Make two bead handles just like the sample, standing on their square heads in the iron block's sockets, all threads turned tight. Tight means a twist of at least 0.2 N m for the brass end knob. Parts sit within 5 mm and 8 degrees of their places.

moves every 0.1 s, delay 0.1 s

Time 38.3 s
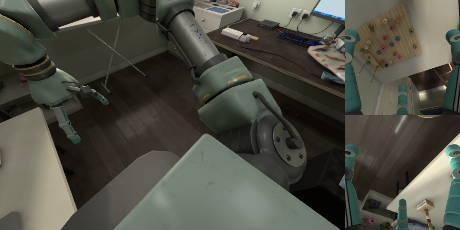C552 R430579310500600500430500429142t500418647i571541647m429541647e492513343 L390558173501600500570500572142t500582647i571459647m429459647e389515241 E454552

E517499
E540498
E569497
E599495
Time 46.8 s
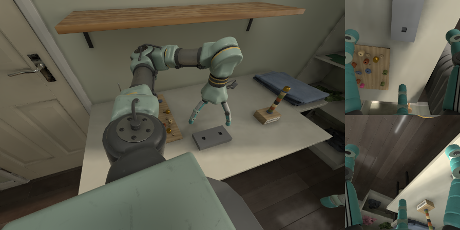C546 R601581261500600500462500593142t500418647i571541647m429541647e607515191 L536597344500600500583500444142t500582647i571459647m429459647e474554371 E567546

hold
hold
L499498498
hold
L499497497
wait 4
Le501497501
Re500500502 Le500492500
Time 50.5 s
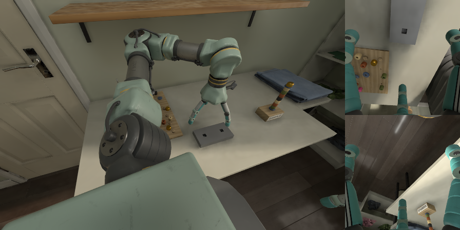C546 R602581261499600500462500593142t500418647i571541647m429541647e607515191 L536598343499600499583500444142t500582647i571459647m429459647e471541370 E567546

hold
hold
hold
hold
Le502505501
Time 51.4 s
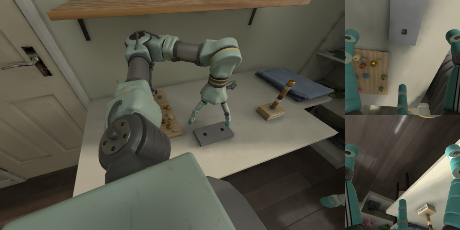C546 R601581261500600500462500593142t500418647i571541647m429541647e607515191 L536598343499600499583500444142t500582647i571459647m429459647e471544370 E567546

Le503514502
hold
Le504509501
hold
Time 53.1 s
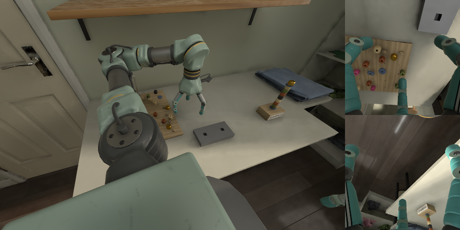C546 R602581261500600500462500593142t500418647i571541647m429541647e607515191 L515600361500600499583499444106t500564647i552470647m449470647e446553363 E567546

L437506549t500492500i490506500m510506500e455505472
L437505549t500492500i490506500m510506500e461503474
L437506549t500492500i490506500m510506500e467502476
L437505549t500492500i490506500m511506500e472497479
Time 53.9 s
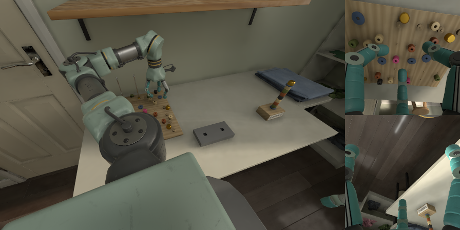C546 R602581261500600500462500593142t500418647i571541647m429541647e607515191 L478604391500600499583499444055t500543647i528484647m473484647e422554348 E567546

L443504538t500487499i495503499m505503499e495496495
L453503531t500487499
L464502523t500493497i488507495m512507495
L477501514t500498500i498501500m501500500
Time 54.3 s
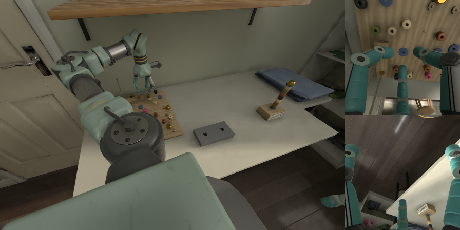C546 R602581261500600500462500593142t500418647i571541647m429541647e607515191 L459606405500600499583499444031t500525646i520488646m481489646e420553346 E567546

Lt500496499i495503498m505503498
Lt500486495i486508492m514508492
Lt500501501i501500501m499499501
Lt500503503i507496504m492496504
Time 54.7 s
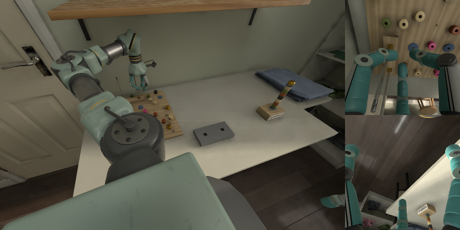C546 R602581261500600500462500593142t500418647i571541647m429541647e607515191 L455607407500600499583500444007t500516643i509495641m492495641e420552346 E567546

hold
L499498499t500501501
L495498502
L489498506m499499500
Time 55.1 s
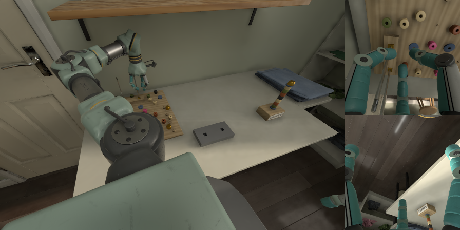C546 R602581261500600500462500593142t500418647i571541647m429541647e607515191 L455607407500600500583500444026t500522647i518490647m482490647e420552346 E567546

L484498509
L481498511
L481498511
L482498509501500500500
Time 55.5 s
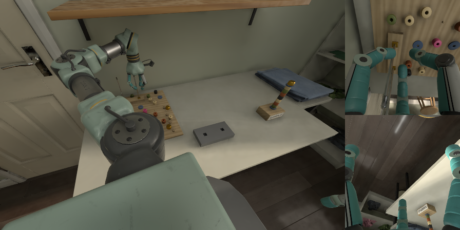C546 R602581261500600500462500593142t500418647i571541647m429541647e607515191 L451607410500600500583500444027t500522647i519489647m481489647e420552346 E567546

L487499506
hold
hold
Lt500496500i496502500m504502500
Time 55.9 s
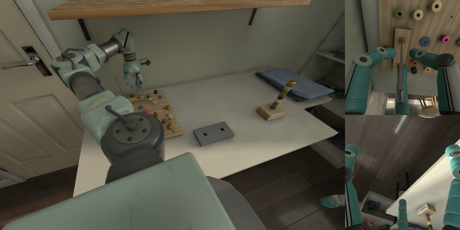C546 R602581261500600500462500593142t500418647i571541647m429541647e607515191 L447607412500600500583500444027t500522647i519489647m481489647e421551347 E567546

L499498499t500495500i495503500m505503500
Lt500495500i495503500
Lt500495500i495503500m505503500
Lt500495500i495503500m505503500
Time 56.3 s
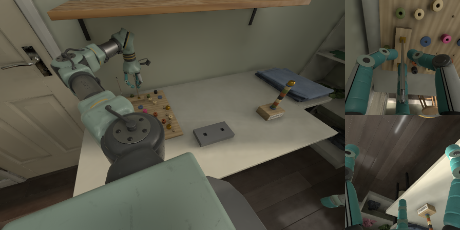C546 R602581261500600500462500593142t500418647i571541647m429541647e607515191 L446607413500600500583500444018t500517647i515492647m485491647e421551347 E567546

Lt500495500i495503500m505503500
Lt500495500i495503500m505503500
Lt500495500i494503500m505503500
Lt500495500i494503499m505503499
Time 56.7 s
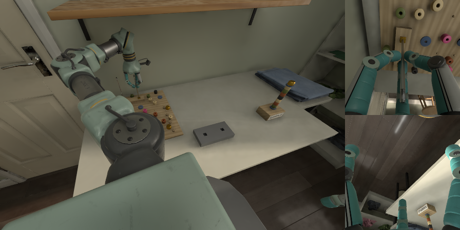C546 R602581261500600500462500593142t500418647i571541647m429541647e607515191 L446607413500600500583500444006t500511647i509495647m490494647e421551347 E567546

Lt500497498i495503497m504502497
Lt500492495i489507492m511507492
Lt500487492i482510487m518510488
L500497499t500485491i481511486m520511486
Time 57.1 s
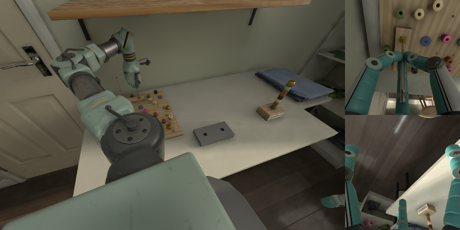C546 R602581261500600500462500593142t500418647i571541647m429541647e607515191 L446607413500600500583500444001t500509647i507496647m492496647e421551347 E567546

L500493499m519511487
L500488499e503499503
L500483499
L501481498
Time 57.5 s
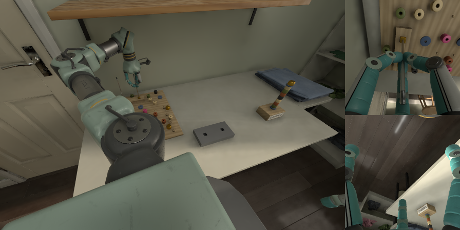C546 R602581261500600500462500593142t500418647i571541647m429541647e607515191 L446605413500600500583500444000t500508646i506497646m492496646e421550347 E567546

L505480495
L513482490
L527487482
L541492474e500503500
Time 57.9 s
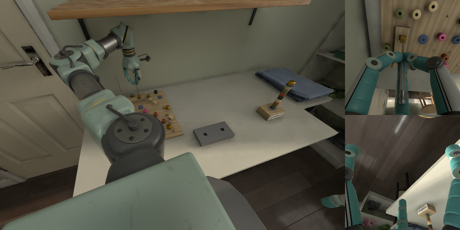C546 R602581261500600500462500593142t500418647i571541647m429541647e607515191 L448600411500600501583500444000t500508646i506497646m492496646e421548346 E567546

L554495467e502507502
L561497463e507509507
L564498461e511508510
L565498460e515508514
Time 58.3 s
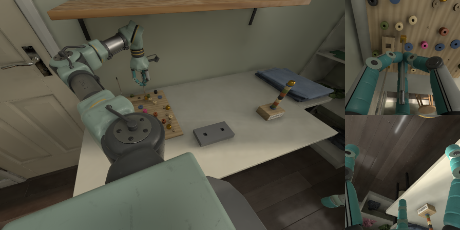C546 R602581261500600500462500593142t500418647i571541647m429541647e607515191 L462599404500600501583501444000t500508646i506497646m492496646e421550347 E567546

L565498460e519509517
L565498460
L565498460
L565498460499501499500
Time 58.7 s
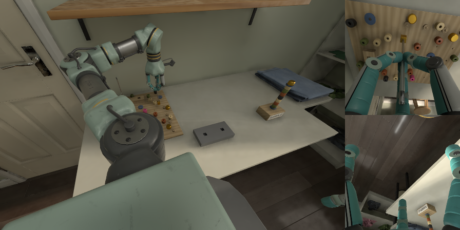C546 R602581261500600500462500593142t500418647i571541647m429541647e607515191 L481599393500600501583501444000t500508646i506497646m492496646e426552351 E567546

L565498460
L565498460
L565498460
L565498460500500500500
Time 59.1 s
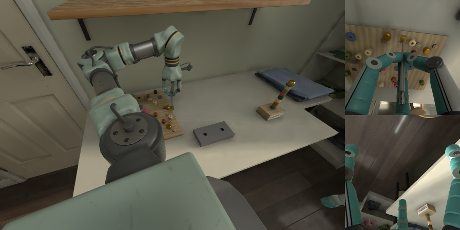C546 R602581261500600500462500593142t500418647i571541647m429541647e607515191 L501599381500600500582500443000t500508646i506497646m492496646e436553358 E567546

L565498460
L565498460
L565498460
L566498460
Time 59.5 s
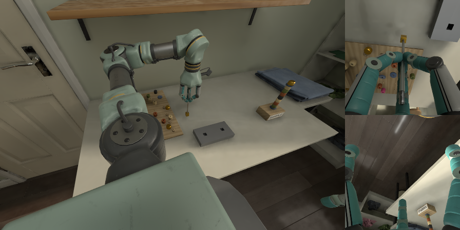C546 R602581261500600500462500593142t500418647i571541647m429541647e607515191 L521599370500600500582500443000t500508646i506497646m492496646e452552366 E567546

L566499462e572495513
L568499465500501499500e575494509
L567499468
L565500472
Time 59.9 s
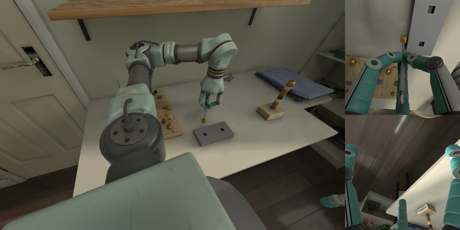C546 R602581261500600500462500593142t500418647i571541647m429541647e607515191 L544600357500600500582500443000t500508646i506497646m492496646e478550371 E567546

L553502477
L540505483
L523505489
hold
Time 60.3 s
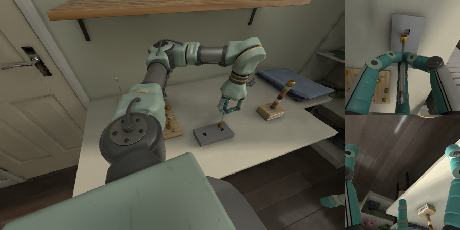C546 R601581261499600500462500593142t500418647i571541647m429541647e606515191 L559601351500600500582500442000t500508646i506497646m492496646e493550370 E567546

hold
hold
hold
hold
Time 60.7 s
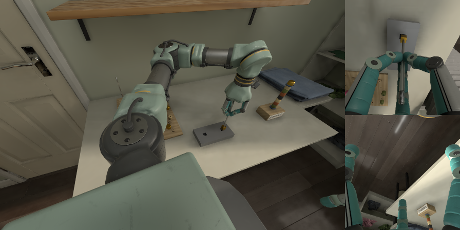C546 R601581261500600500462500593142t500418647i571541647m429541647e606515191 L561601350500600500582500442000t500508646i506497646m492496646e494550370 E567546

L499499500i481509487
L499500501500499500500
L498500501
L498501501500498500500
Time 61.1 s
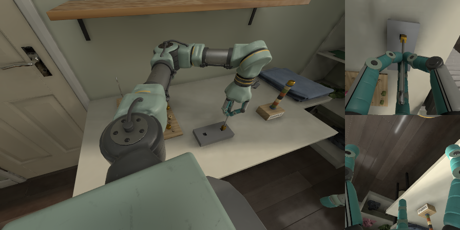C546 R601581261500600500462500593142t500418647i571541647m429541647e606515191 L561602350500600500582500442000t500508646i506496646m492496646e494551370 E567546

L498502500
L499504500
L499505499
L499506499
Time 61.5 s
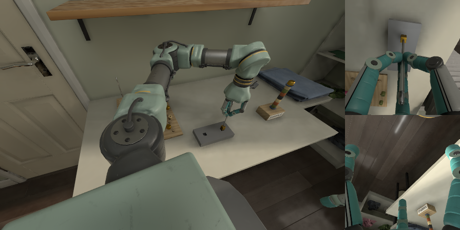C546 R601581261500600500462500593142t500418647i571541647m429541647e606515191 L561603351500600500583500444000t500508646i506496646m492496646e494551370 E567546

L499506499
L499506499
L499506499
L499506499
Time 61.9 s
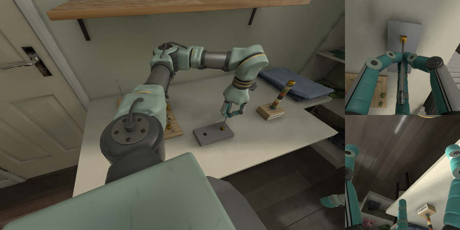C546 R601581261500600500462500593142t500418647i571541647m429541647e606515191 L561605351500600500583500444000t500508646i506496646m492496646e493552370 E567546

L500506499
L500505499
hold
L499501498
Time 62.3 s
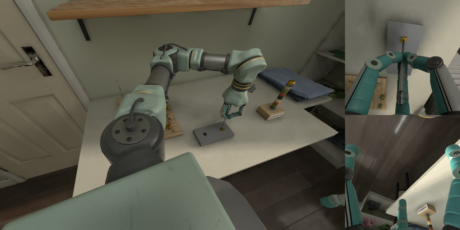C546 R601581261500600500462500593142t500418647i571541647m429541647e606515191 L561608351500600500583500444000t500508646i506496646m492496646e493553370 E567546

L499500498
hold
hold
hold
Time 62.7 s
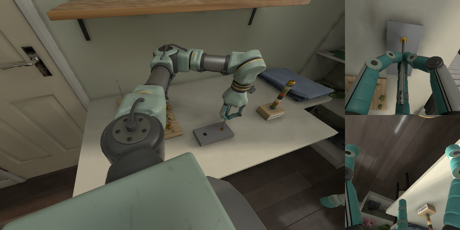C546 R601581261500600500462500593142t500418647i571541647m429541647e606515191 L561608351500600500583500444000t500508646i506496646m492496646e493554370 E567546

Lt499490495i486508491m515508491
Lt500496498i495503497m505503497
Lt500501500i501500500m499500500
Lt500502500i502499500m498499500
Lt500503500i502498500m497499500
Lt500504499i503498499m497498499
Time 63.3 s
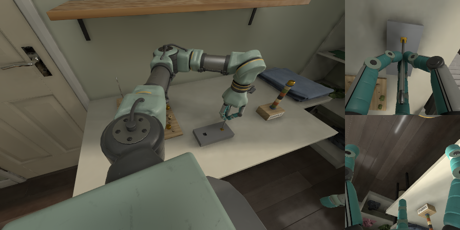C546 R601581261500600500462500593142t500418647i571541647m429541647e606515191 L561608351500600500583500444005t500511646i508495647m490495647e493554371 E567546

Lt500511500i511494500m491494500
Lm492495500
hold
Li503498500
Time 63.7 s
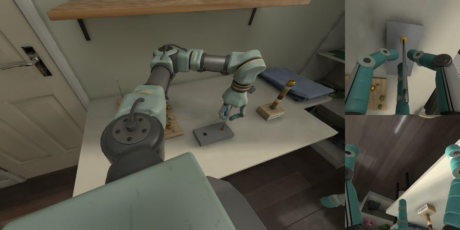C546 R601581261500600500462500593142t500418647i571541647m429541647e606515191 L561608351500600500583500444022t500520646i516491647m484491646e493554370 E567546

L500497499
L500487499
L500474499
L499456499
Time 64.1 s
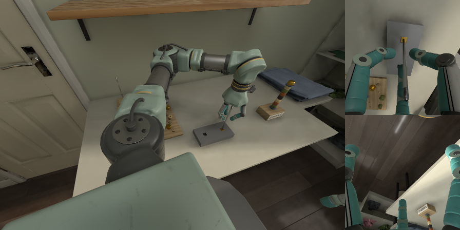C546 R601581261500600500462500593142t500418647i571541647m429541647e606515191 L561607351500600500583500444027t500522646i519489647m481489647e493553370 E567546

L498443499
L493441500
L486448502
L470463508
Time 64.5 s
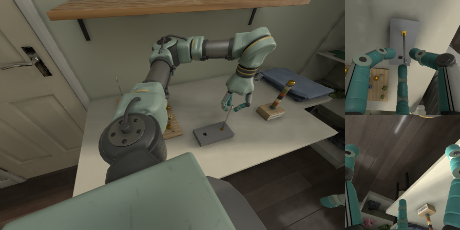C546 R601581261500600500462500593142t500418647i571541647m429541647e606515191 L560590351501600500583499444027t500522646i519489647m481489647e493545370 E567546

L455478513
L442494518
L435506520
L432516521
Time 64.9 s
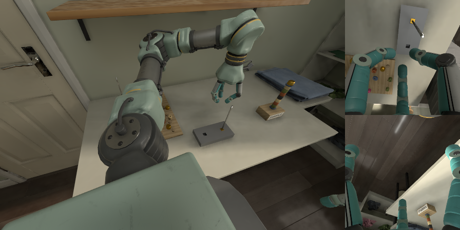C546 R601581261500600500462500593142t500418647i571541647m429541647e606515191 L545586356501600500583499444028t500522646i519489647m481489647e478545371 E567546

L432523520
L432527520
L433528520
L432526520
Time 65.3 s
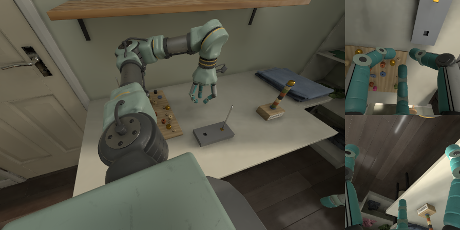C546 R602581261499600500462500593142t500418647i571541647m429541647e607515191 L528592362501600500583499444028t500522646i519489647m481489647e462549369 E567546

L431523521
L430517522e437516469
L428512522
L428507522
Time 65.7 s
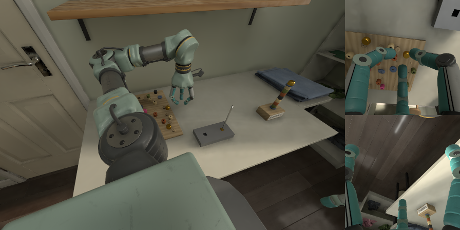C546 R602581261499600500462500593142t500418647i571541647m429541647e607515191 L505600370501600500583499444028t500522646i519489647m481489647e436555358 E567546

L427506522
L427505522e453502462
L427505522e457499462
L427505523e462499463
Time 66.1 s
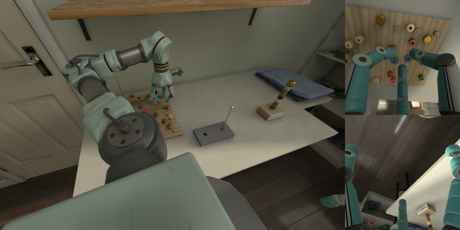C546 R602581261499600500462500593142t500418647i571541647m429541647e607515191 L483602377501600500583499444028t500522646i519489647m481489647e421557347 E567546

L427505523e467498465
L427505523
L427505524
L429505527
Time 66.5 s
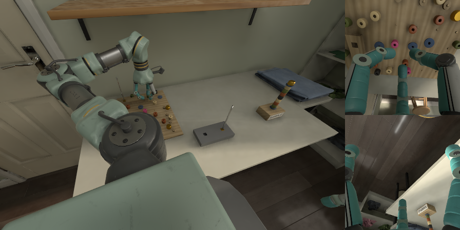C546 R602581261500600500462500593142t500418647i571541647m429541647e607515191 L461604384501600500583499444028t500522646i519489647m481489647e411556336 E567546

L432505531e489493485
L438504533e496495495
L445504532e500496501
L455503527e503497504
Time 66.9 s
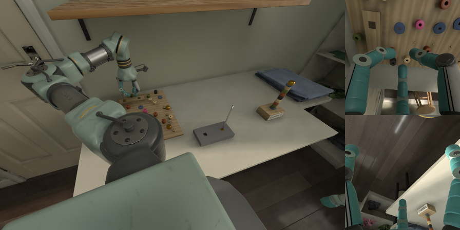C546 R602581261500600500462500593142t500418647i571541647m429541647e607515191 L442606394501600500583499444028t500522646i519489647m481489647e408554333 E567546

L466502521
L479501513
hold
hold
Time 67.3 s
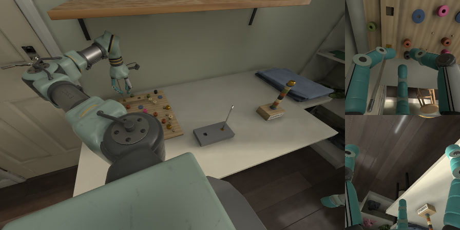C546 R602581261500600500462500593142t500418647i571541647m429541647e607515191 L434607399501600500583499444028t500522646i519489647m481489647e409553333 E567546

hold
L499498499
hold
L498498500
L494498503
L489498506
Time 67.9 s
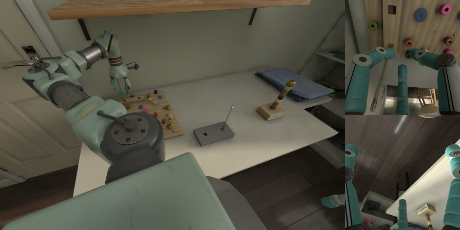C546 R602581261500600500462500593142t500418647i571541647m429541647e607515191 L433607400500600500583500444028t500522646i519489647m481489647e409553334 E567546

L484499509
L481499511
L481499511
L483498510
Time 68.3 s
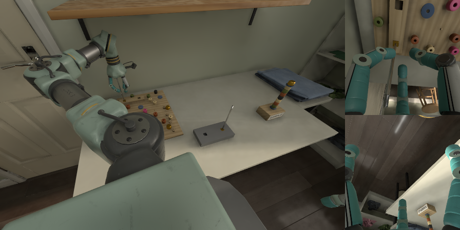C546 R602581261500600500462500593142t500418647i571541647m429541647e607515191 L429607403500600500583500444028t500522646i519489647m481489647e410552335 E567546

L488498507
hold
hold
Lt500496500i496502500m504502500
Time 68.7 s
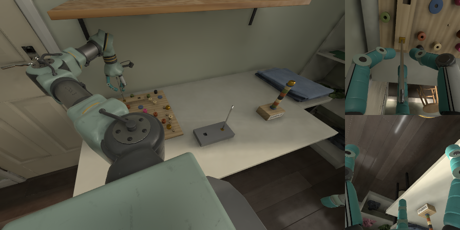C546 R602581261500600500462500593142t500418647i571541647m429541647e607515191 L425607405500600500583500444028t500522646i519489647m481489647e411551336 E567546

Li496503500
Lt500495500i496503500m504502500
Lt500495500i495503500m504503500
Lt500496500i495502500m504503500
